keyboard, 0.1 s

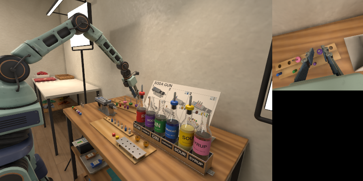R 6 300 1040, 35 86 36, 70 1 -71, 34. Base. Camera 422, 0 24 97, 100 -1 0

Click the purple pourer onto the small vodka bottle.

> f7 w1
